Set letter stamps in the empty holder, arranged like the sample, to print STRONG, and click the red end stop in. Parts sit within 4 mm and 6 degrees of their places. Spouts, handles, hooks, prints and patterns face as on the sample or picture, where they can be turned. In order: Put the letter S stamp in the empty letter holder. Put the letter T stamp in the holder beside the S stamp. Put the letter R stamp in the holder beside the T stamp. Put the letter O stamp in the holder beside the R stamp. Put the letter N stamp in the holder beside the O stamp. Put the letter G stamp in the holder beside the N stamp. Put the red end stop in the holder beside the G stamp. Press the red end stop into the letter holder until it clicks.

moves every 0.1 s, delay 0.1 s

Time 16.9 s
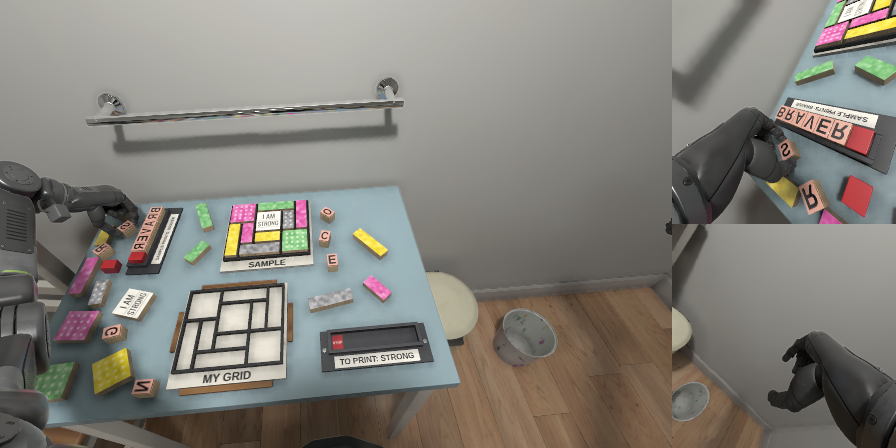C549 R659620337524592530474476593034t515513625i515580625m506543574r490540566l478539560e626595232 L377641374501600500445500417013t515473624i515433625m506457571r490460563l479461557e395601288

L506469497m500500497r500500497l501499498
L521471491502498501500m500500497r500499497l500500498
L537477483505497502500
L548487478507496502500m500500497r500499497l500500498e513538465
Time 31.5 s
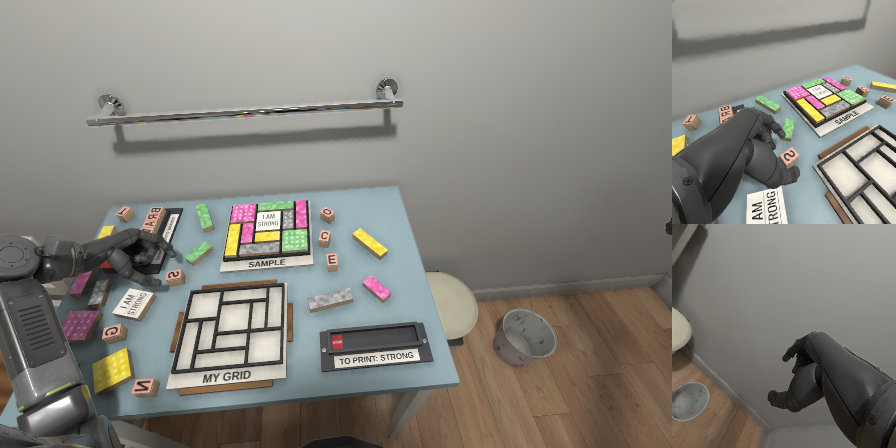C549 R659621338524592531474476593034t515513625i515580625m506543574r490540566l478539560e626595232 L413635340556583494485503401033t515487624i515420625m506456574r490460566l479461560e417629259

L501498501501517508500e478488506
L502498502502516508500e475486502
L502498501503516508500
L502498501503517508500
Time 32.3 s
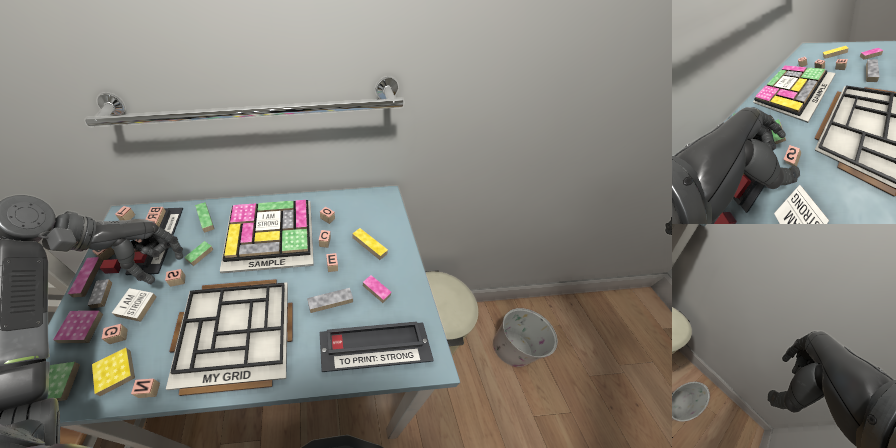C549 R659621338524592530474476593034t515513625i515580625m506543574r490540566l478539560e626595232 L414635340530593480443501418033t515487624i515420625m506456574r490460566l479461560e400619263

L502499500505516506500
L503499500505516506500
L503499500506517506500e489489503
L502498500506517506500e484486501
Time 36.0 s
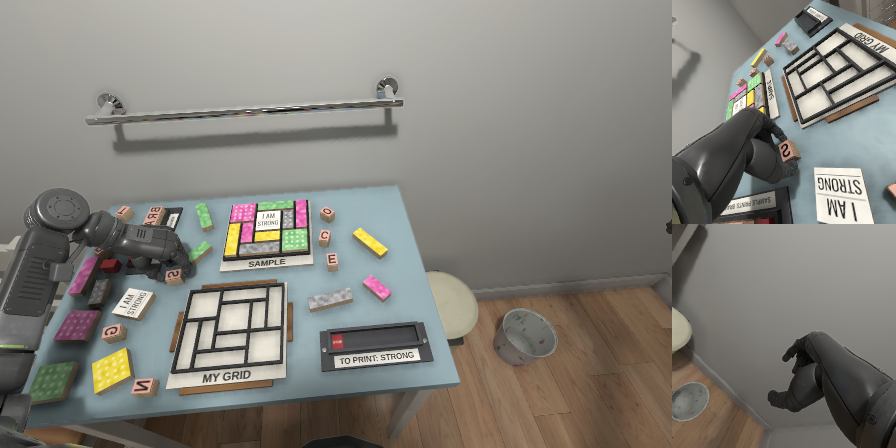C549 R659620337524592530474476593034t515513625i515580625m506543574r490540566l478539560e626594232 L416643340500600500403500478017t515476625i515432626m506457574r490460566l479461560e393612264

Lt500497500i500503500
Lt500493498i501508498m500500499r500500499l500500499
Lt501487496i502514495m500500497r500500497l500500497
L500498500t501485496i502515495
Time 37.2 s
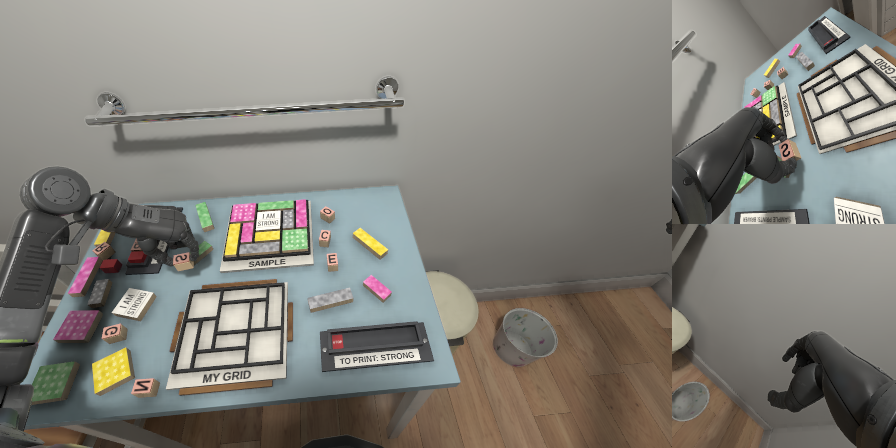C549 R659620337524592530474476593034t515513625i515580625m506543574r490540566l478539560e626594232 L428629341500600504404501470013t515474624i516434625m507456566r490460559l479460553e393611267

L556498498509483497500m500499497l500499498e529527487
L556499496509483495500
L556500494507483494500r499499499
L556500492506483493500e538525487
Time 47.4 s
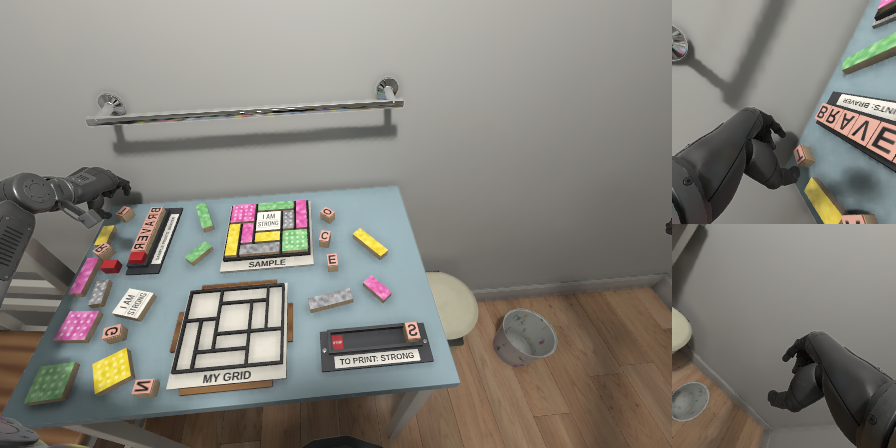C549 R659620338524592530474476593034t515513625i515580625m506543574r490540566l478539560e626595232 L370635386478593531463521410034t515487624i515420625m507457574r490459566l479461560e385597275

hold
hold
L501498499
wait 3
L500505501495499501500t500499500i500501500
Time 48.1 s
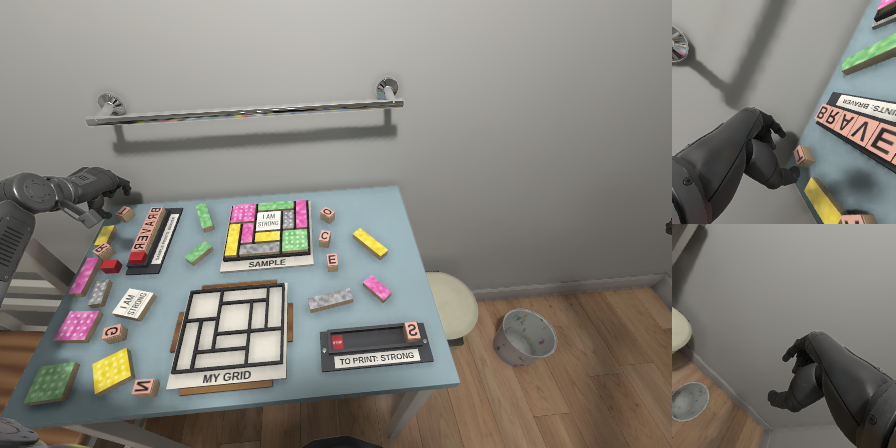C549 R659620338524592530474476593034t515513625i515580625m506543574r490540566l478539560e626595232 L370635386478593531463521410034t515487624i515420625m507457574r490459566l479461560e385597274

L499512503490497502500t500494500i500505500m500500499l500500499
L499516504488496504500t500498500i500502500m499500500l500499500
L499515504489496504500t500497500i500503500l500499500
L500511502491497503500t500491499i500509499m500500498r500500498l500500499
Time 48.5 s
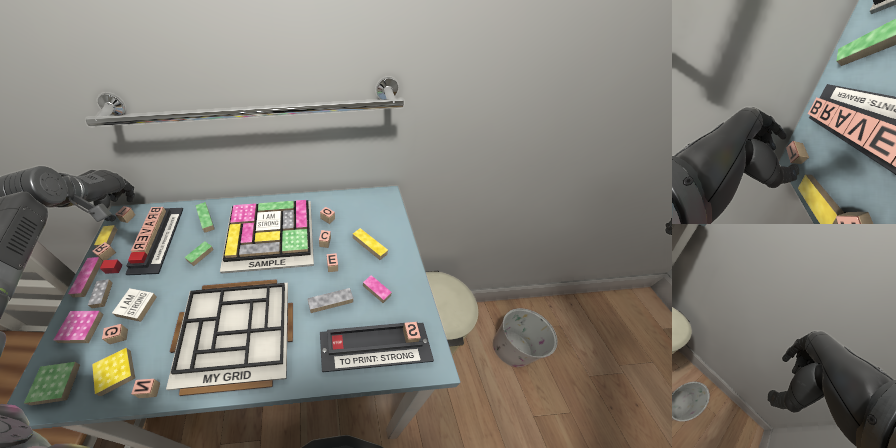C549 R659621338524592530474476593034t515513625i515580625m506543574r490540566l478539560e626595232 L370640387474595518466508406029t515484624i515423625m506457574r490459566l479461559e386596279

L500506500494498502500t500499500i500502500m501500500r500501500l500501500
L500502499t500493500i500508499m500500499r500500499l500500499
L500500499t500503501i500496501m500500502r500500501l500500501
L500499499500500500500i500497500
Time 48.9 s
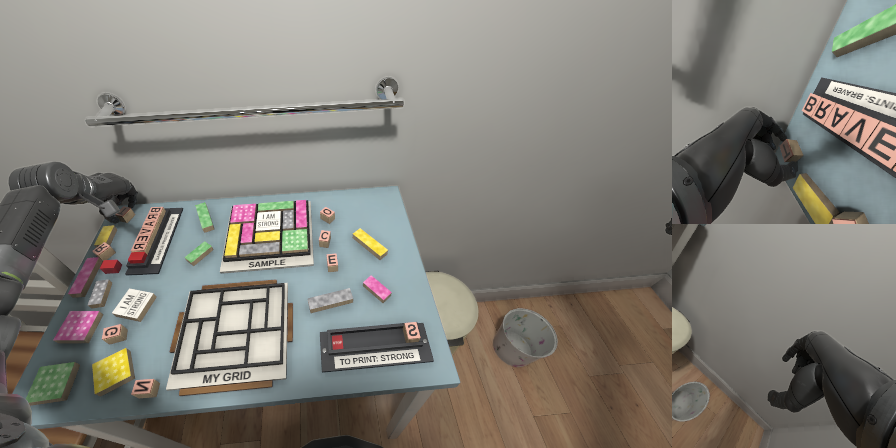C549 R659621338524592530474476593034t515513625i515580625m506543574r490540566l478539560e626595232 L369643387471595510468500405021t515479624i515429625m506457573r490460565l478461559e388595284

hold
Lt500497500i500504500
Lt500494500i500511500
hold
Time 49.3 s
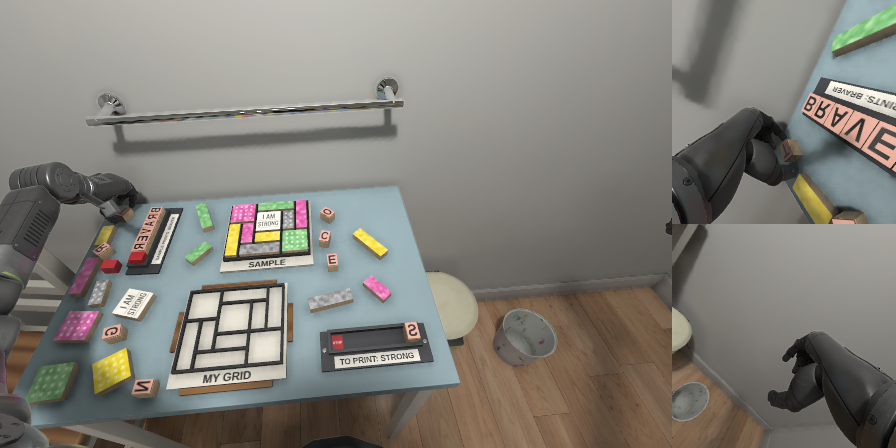C549 R659621338524592530474476593034t515513625i515580625m506543574r490540566l478539560e626595232 L369643387471595510468500405023t515480625i516427625m506457575r490460566l478461560e388595284

Lt500495500i500505500
Lt500499500
Lt500493498i500507498m500500499r500500499l501500499
Lt501487497i502514496m500500497r500500497l501500497
Lt501483495i502517494
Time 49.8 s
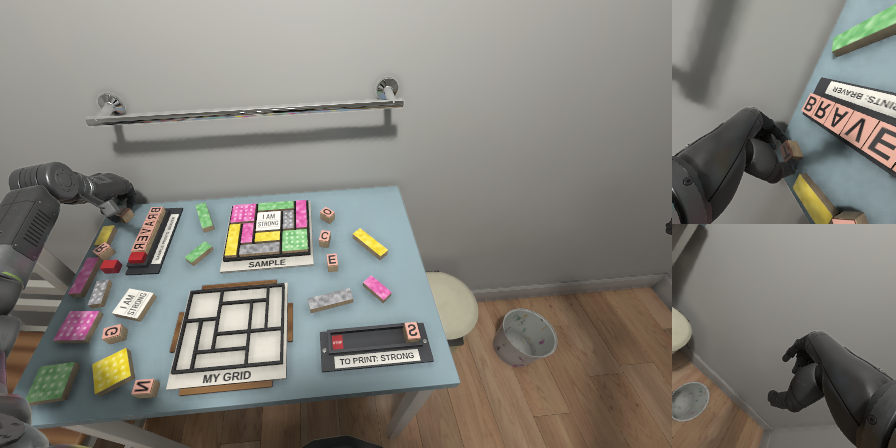C549 R659621338524592530474476593034t515513625i515580625m506543574r490540566l478539560e626595232 L369643387471595510468500405015t515475624i515434625m506457574r490460565l479461559e388595284

L500498500m500500497r500500497
L500492500t501483496i502517495m500500497r500500497l501500497
L501485499m500500497
L502475498i503516495m500500497r500500497
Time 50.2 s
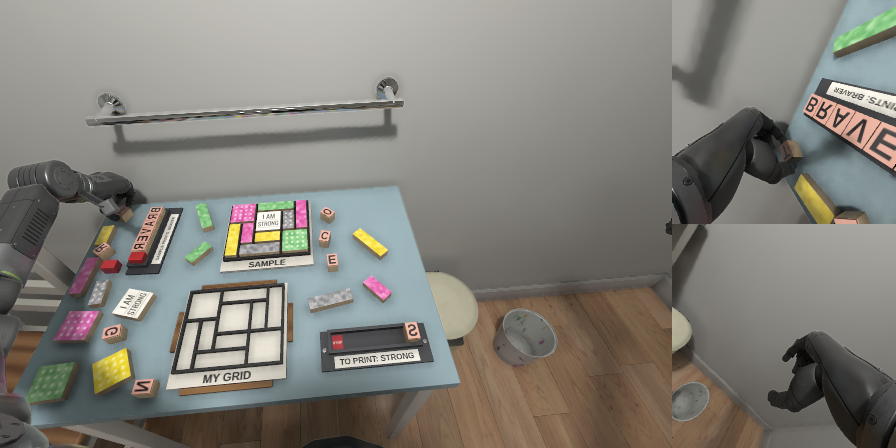C549 R659621338524592530474476593034t515513625i515580625m506543574r490540566l478539560e626595232 L369641387471595510468500405014t515475624i515435625m507457570r490460562l479461556e388595284

L506470496500501500500m500500497r500500497l500500498
L517471491501504500500
L528478485501509499500m500500497r500499497l500499498
L535487480502515499500
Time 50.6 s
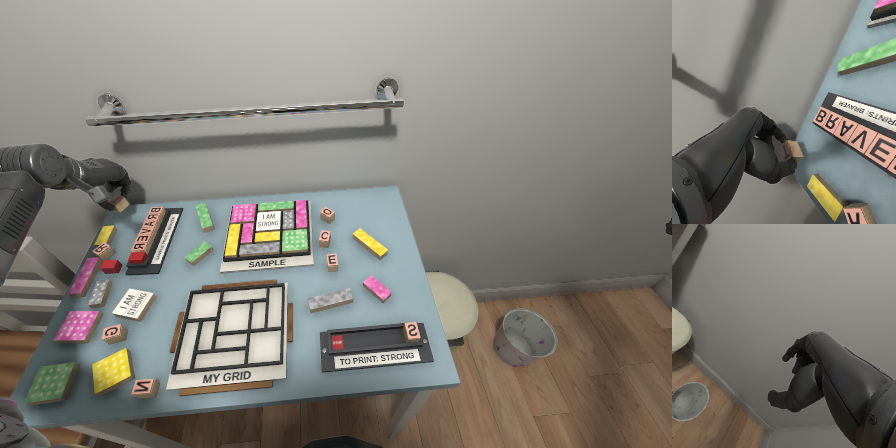C549 R659621338524592530474476593034t515513625i515580625m506543574r490540566l478539560e626595232 L374631384471595512464501407014t515475624i516436625m507456567r490460559l479461553e385592282

L537492479503519499500t502482495m500500497l500499499
L538496479502520499500e495506480
L537498480502520499500m500499498r499499499l500499499
L538500480501520499500
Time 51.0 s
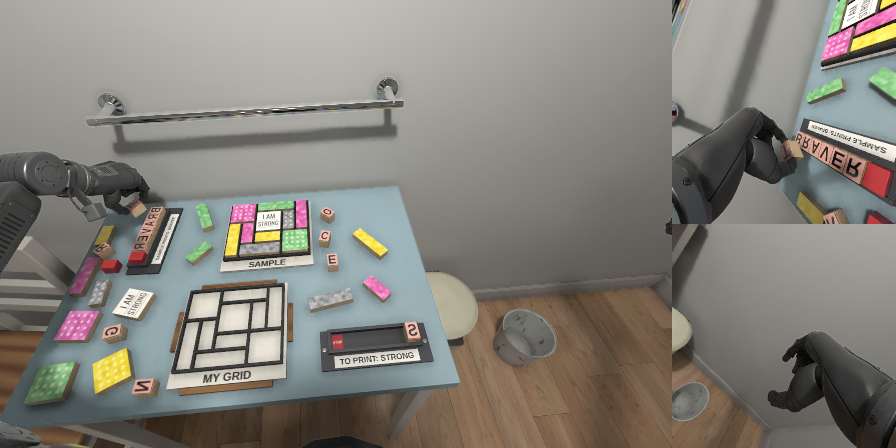C549 R659620338524592530474476593034t515513625i515580625m506543574r490540566l478539560e626595232 L389628377477595522442504419014t515475624i516435625m507456564r490459557l479459552e381592273

L539500479501520499500
L538499480500520500500r500498499
L538499480500520500500
L538499480500519501500
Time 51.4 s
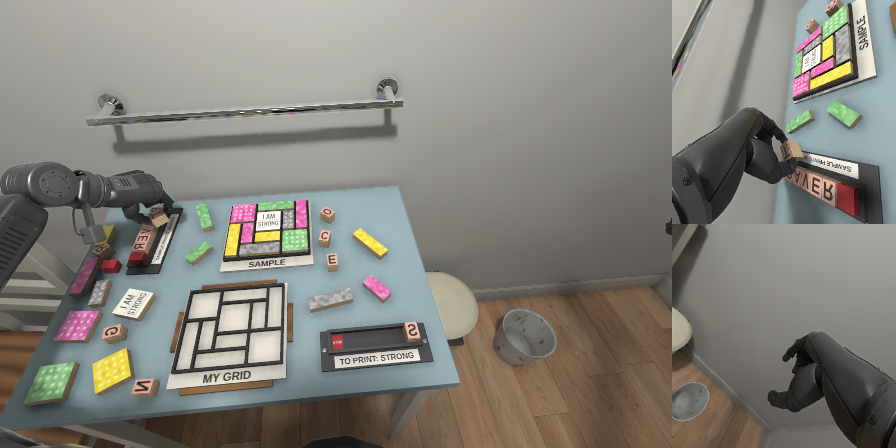C549 R659620338524592530474476593034t515513625i515580625m506543574r490540566l478539560e626595232 L405628369484594529421505439014t515475624i516435625m507455563r490457556l478459551e380594268

L538500480499519501500
L537500480499519501500
L537499481499519501500
L538499481499518501500
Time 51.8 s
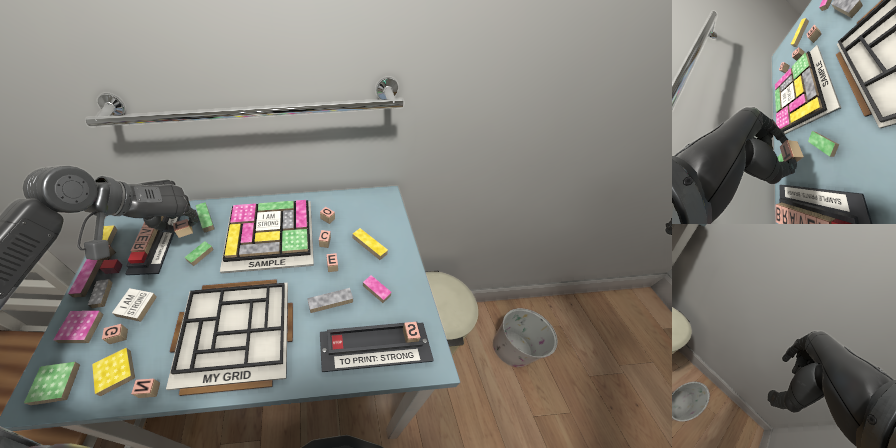C549 R659621338524592530474476593034t515513625i515580625m506543574r490540566l478539560e626595232 L421628361490594532407503462014t515475624i516435625m507455563r490457556l478459551e380595267

L537499481499518502500
L537499481499518502500
L537499480499519502500
L538498481499519502500
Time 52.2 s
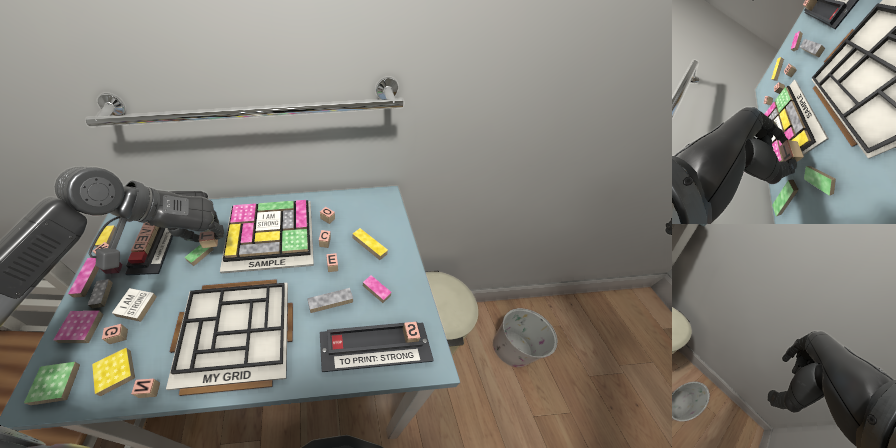C549 R659621338524592530474476593034t515513625i515580625m506543574r490540566l478539560e626595232 L437628353496595532401500487014t515475624i516435625m507455563r490457556l478459551e381595269

L537499481498518502500
L538499481498518502500
L538499481499519502500
L538499481500519502500
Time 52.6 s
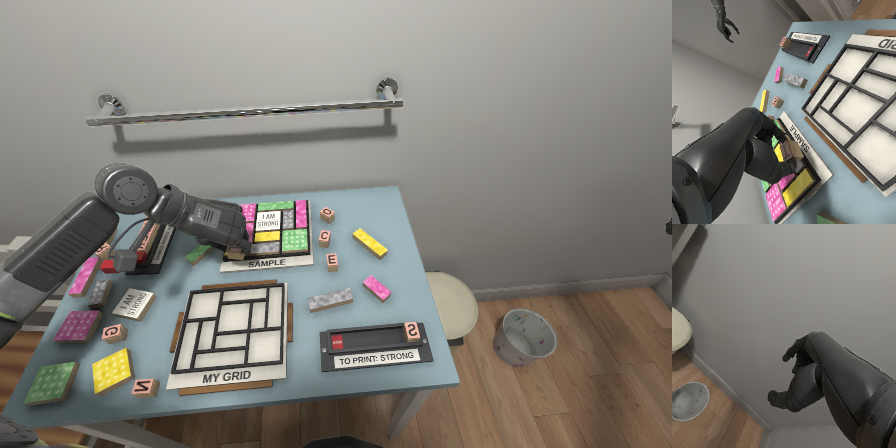C549 R659621338524592530474476593034t515513625i515580625m506543574r490540566l478539560e626595232 L451628346500595531401497511014t515475624i516435625m507455563r490457556l478459551e384596275

L537499481500519502500
L537499481499518502500
L537499481499518501500
L537499481500518501500
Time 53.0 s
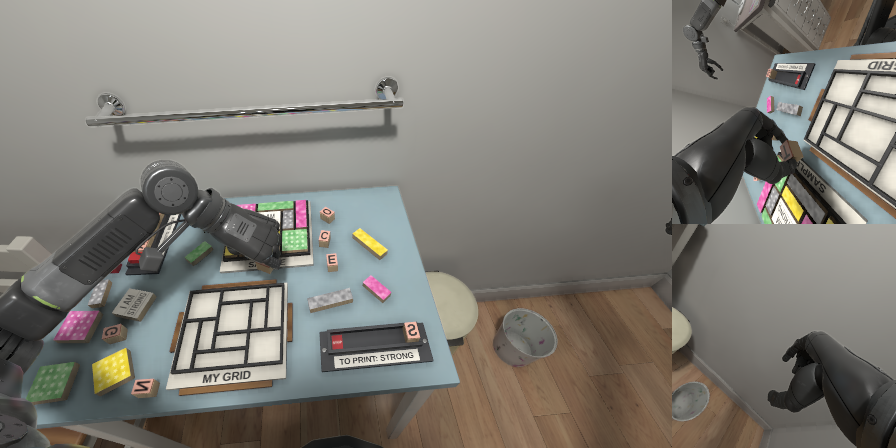C549 R659621338524592530474476593034t515513625i515580625m506543574r490540566l478539560e626595232 L466628338505595530407493537014t515475624i516435625m507455563r490457556l478459551e391600283

L537500480501519501500
L538499481501519502500
L537499481501519502500
L537499481501519501500t503483495
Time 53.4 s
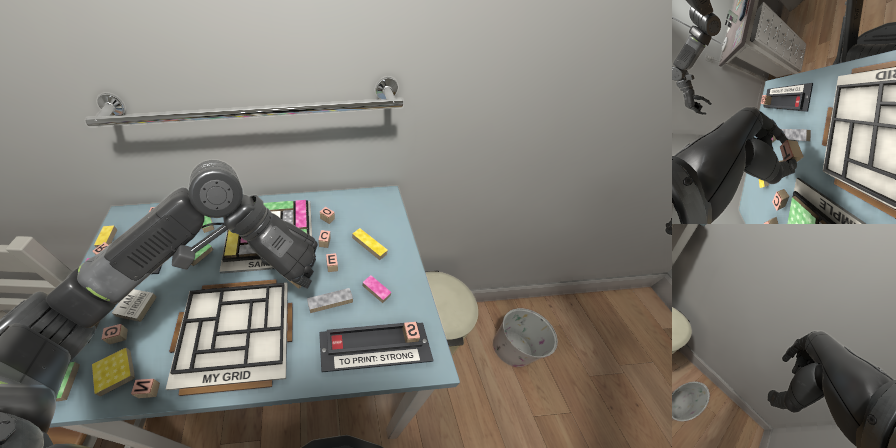C549 R659621338524592530474476593034t515513625i515580625m506543574r490540566l478539560e625595232 L484628329511595528423490563014t515475624i516435625m507455563r490457556l478459551e402605291

L536499481501519501500
L537499481501518501500
L538499480501519501500e539508515
L537499480501519500500e540507514
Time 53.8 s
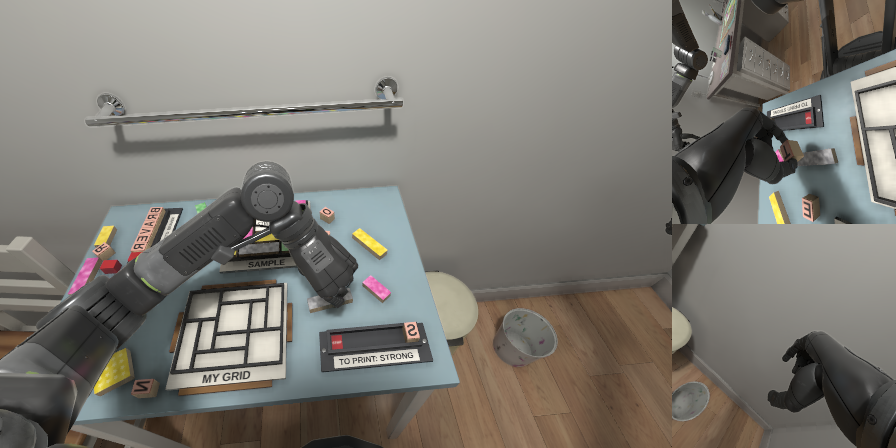C549 R659621338524592530474476593034t515513625i515580625m506543574r490540566l478539560e625595232 L500628321516595526443488581014t516475624i516435625m507455563r490457556l478459551e416607299

L536499481502518500500
L536501481502518500500
L535502481502519500500
L532506482501519500500
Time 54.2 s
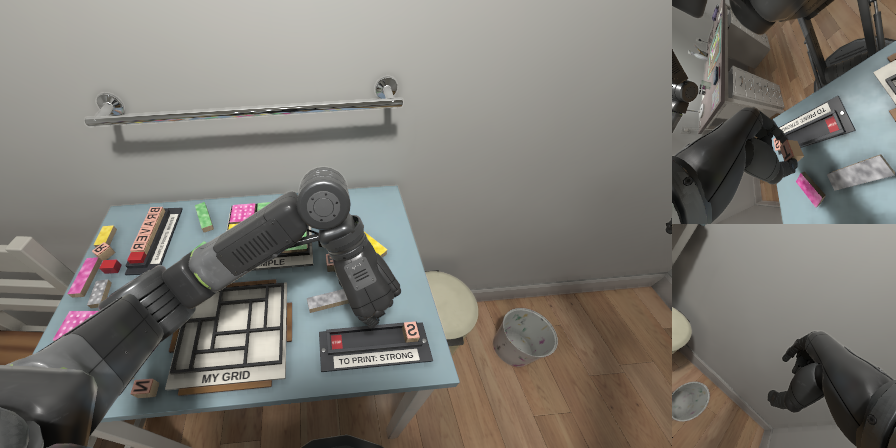C549 R659621337524592530474476593034t515513625i515580625m506543574r490540566l478539560e625595232 L515628313522595523466485593014t516475624i516435625m507455563r490457556l478459551e432609305

L527508485501518499500
L518509491501515499500
L509508495501512499500e511496504
L502505498e503495504
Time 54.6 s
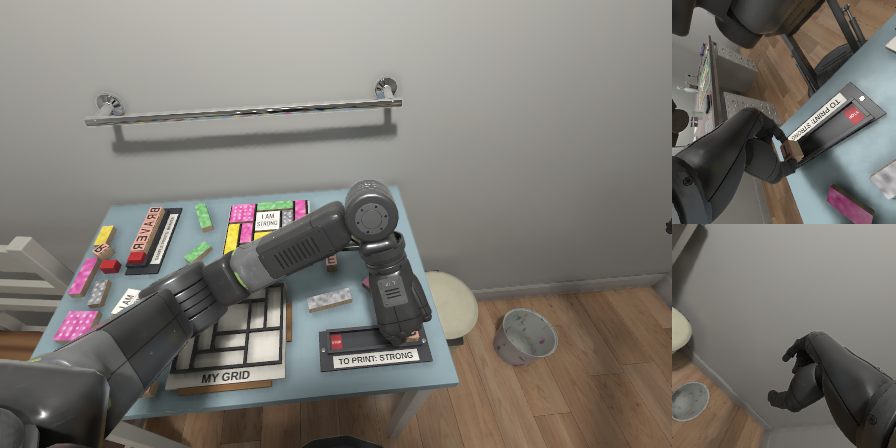C549 R659621338524592530474476593034t515513625i515580625m506543574r490540566l478539560e625595232 L526632308528594519489484598014t516475624i516435625m507455563r490457556l478459551e444609307

L499501499500502500500
L499499499
hold
L499500499
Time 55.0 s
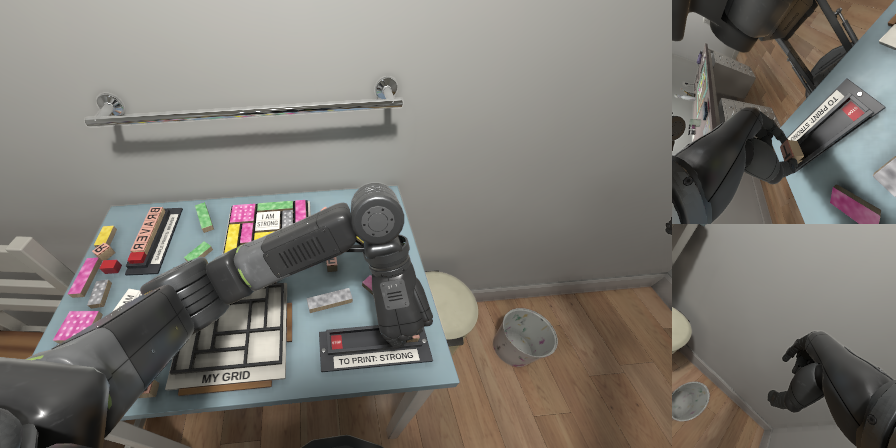C549 R659621338524592530474476593034t515513625i515580625m506543574r490540566l478539560e625595232 L526633307528594518493484598014t516475624i516435625m507455563r490457556l478459551e445608308

L499505498501501500500
L498510498
L498512498
L498510499
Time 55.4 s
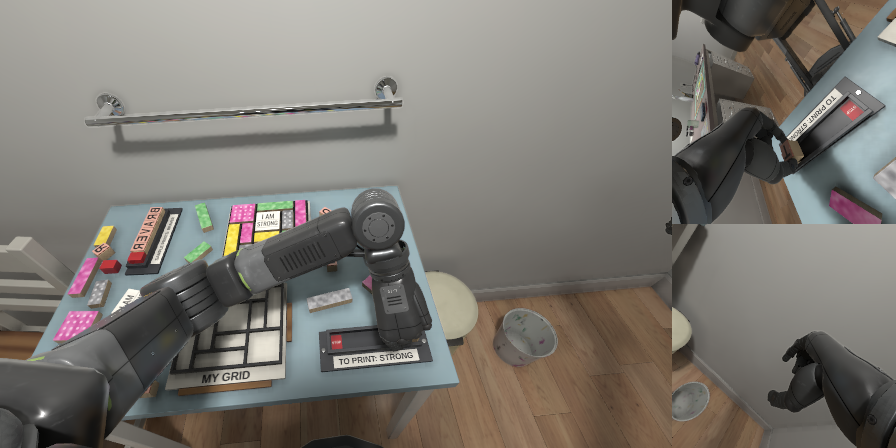C549 R659621338524592530474476593034t515513625i515580625m506543574r490540566l478539560e625595232 L526636307529594518494483598014t516475624i516435625m507455563r490457556l478459551e444609308

L499507499
L500503499
L500501498499500500500
L499501498497500499500
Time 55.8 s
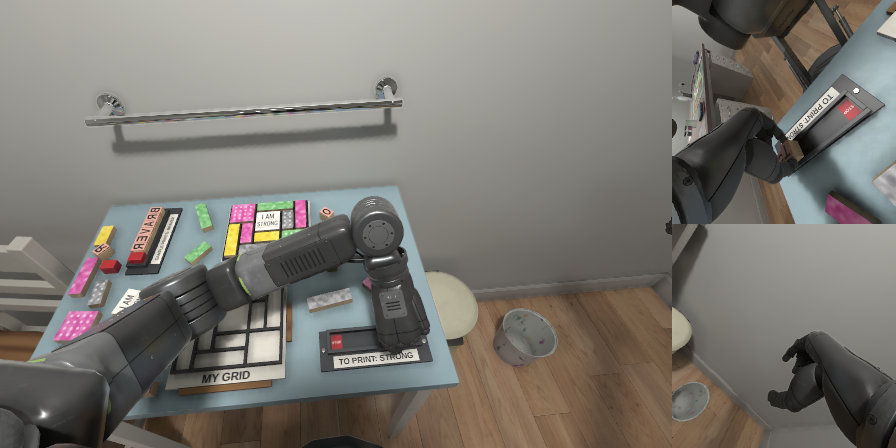C549 R659621338524592530474476593034t515513625i515580625m506543574r490540566l478539560e625595232 L526639307528594518494483598014t516475624i516435625m507455563r490457556l478459551e444610306

L498501501492500499500t501483496
L498502503488500499500
L500503504489500499500
L501503503492500499500
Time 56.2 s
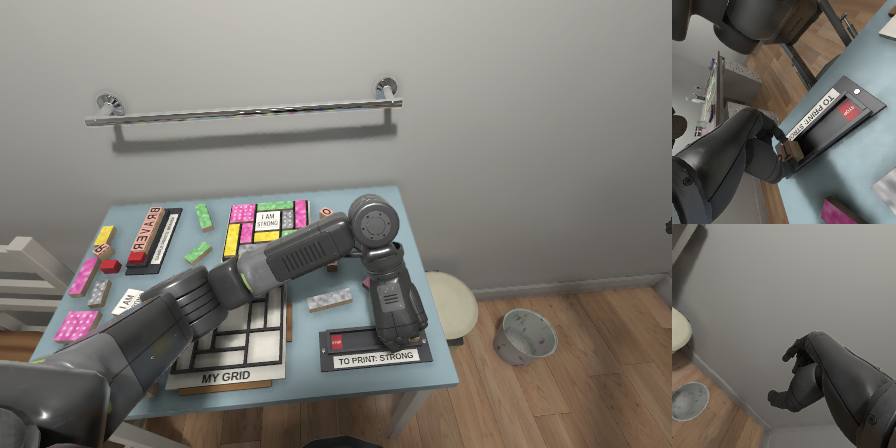C549 R659621338524592530474476593034t515513625i515580625m506543574r490540566l478539560e625595232 L526640307529595507494495600014t516475624i516436625m507455563r490457556l478459551e444610306

L502502501
L502501500
hold
hold
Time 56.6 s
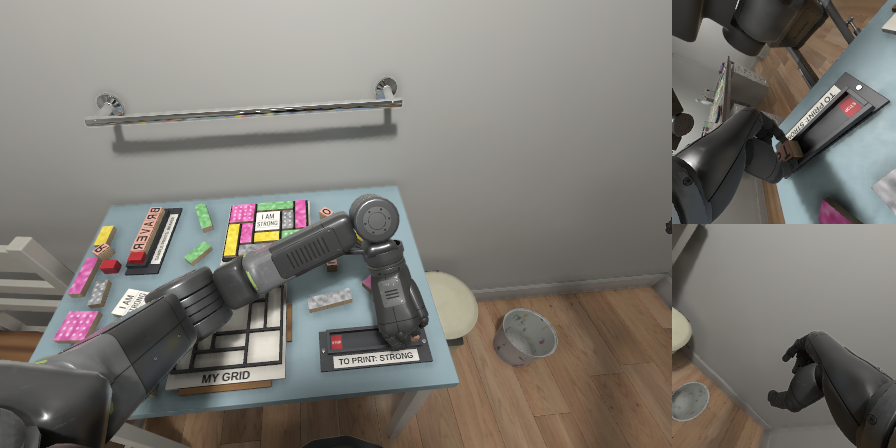C549 R659621338524592530474476593034t515513625i515580625m506543574r490540566l478539560e625595232 L527641308530595502494500600014t516475624i516436625m507455563r490457556l478459551e446611306

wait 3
L498499499
hold
hold
L499499500
hold
Lt500487497i501512497
L499500499t500495499i500504499
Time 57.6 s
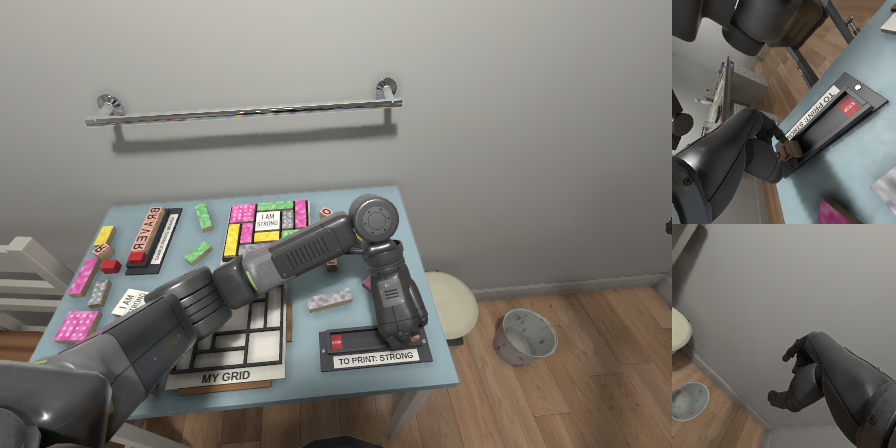C549 R659621338524592530474476593034t515513625i515580625m506543574r490540566l478539560e625595232 L527641308530595502494500600014t516475624i516436625m507455563r490457556l478459551e445611306

Lt500501500i500499500
hold
Lt501502500i501499500
Lt500502500i500498500
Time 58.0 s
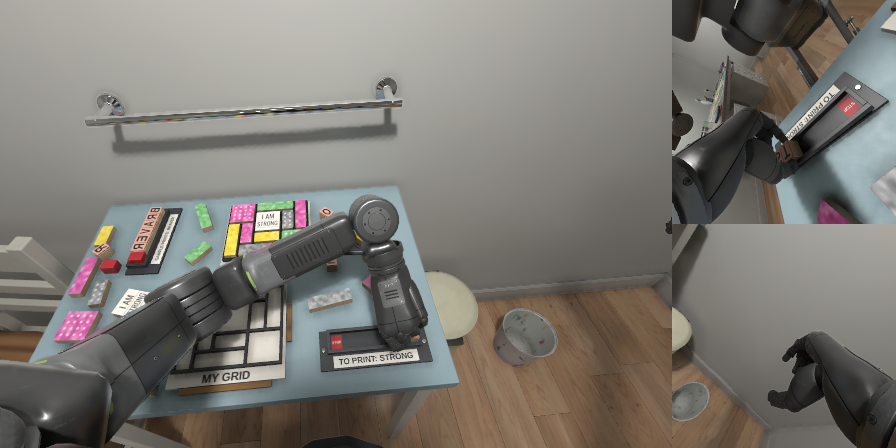C549 R659621338524592530474476593034t515513625i515580625m506543574r490540566l478539560e625595232 L527641308530595502494500600017t516477624i516434625m507455563r490457556l478459551e445611306

Lt500506500i500493500m500500502r500501501l500501501
L499498500t500510500i500488500m500501506r500501502l501502503
L499496500t499508500i499489500m500502507r500502506l500502505
L499491500m500501507r500501504
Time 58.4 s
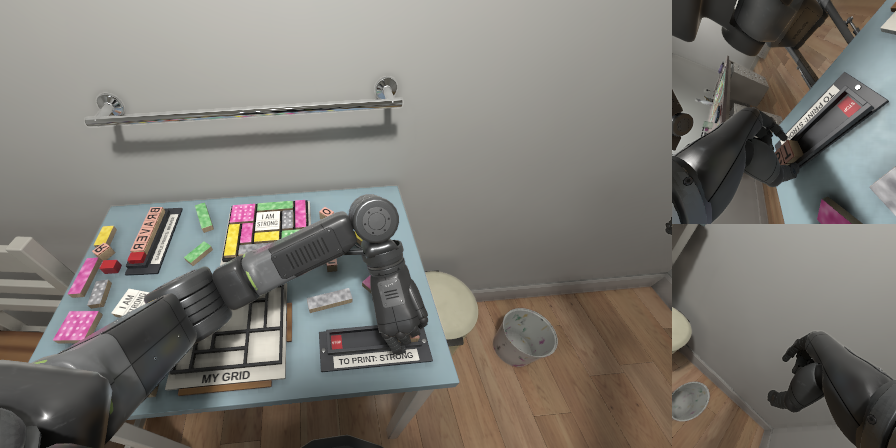C549 R659621338524592530474476593034t515513625i515580625m506543574r490540566l478539560e625595232 L527641308530595502494500600028t516484624i516425626m507456567r490458557l479460553e445611306

L498485499m500500505r500503504
L492478501i500499500m500499504r500501505l501500502
L484474504500499500500e485484513
L473476508501496500500l501500502e472483511
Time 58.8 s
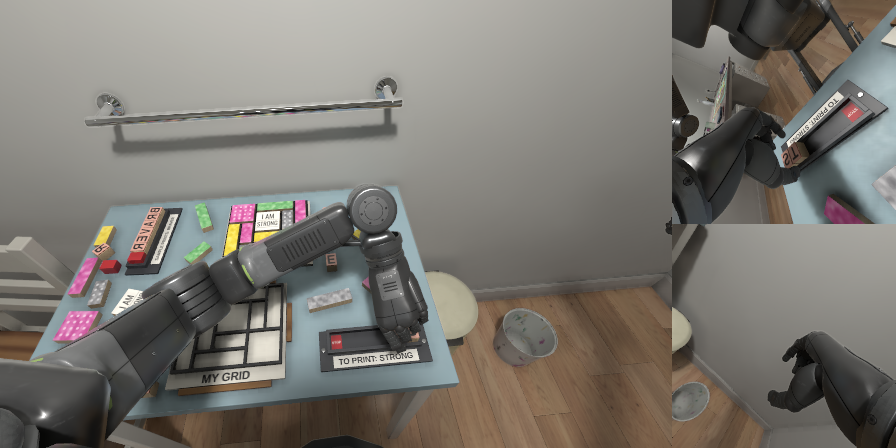C549 R659621338524592530474476593034t515513625i515580625m506543574r490540566l478539560e625595232 L525634308530595502494500600033t515487624i515420625m507457573r490460564l479461557e445609307

L464483510501491500500l500500502e462489502
L459490510502485500500r500500501
L458495510502482501500
L458497511503480501500
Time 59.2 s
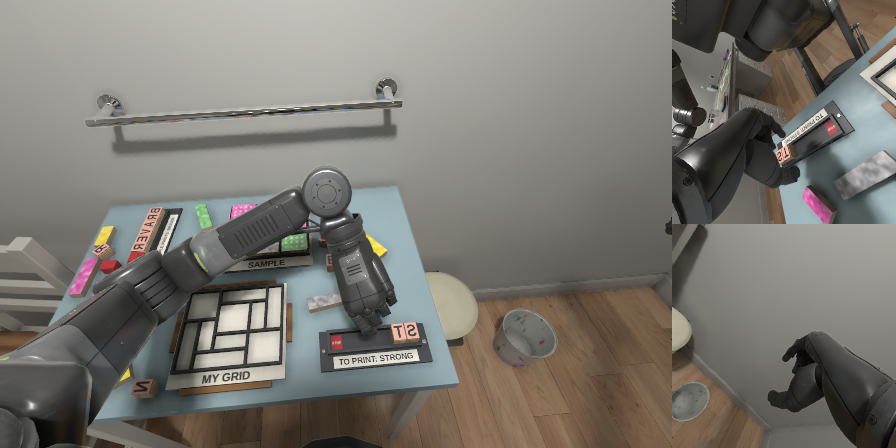C549 R659621338524592530474476593034t515513625i515580625m506543574r490540566l478539560e625595232 L511628313529595509478497598034t515487624i515420625m507456574r490460566l479461559e430605308

L458498511502480501500
L458500511502480501500
L458500512502480502500
L457500512502480502500
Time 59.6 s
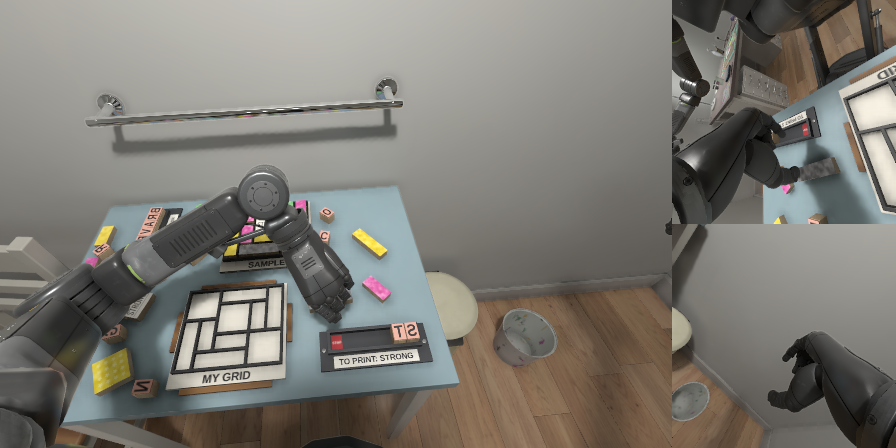C549 R659621338524592530474476593034t515513625i515580625m506543574r490540566l478539560e625595232 L494628318523595520452494587034t515487624i515420625m507456574r490460566l479461559e411602301

L458499511501480502500
L458499511500480502500
L459499511501481501500
L458500512501481501500
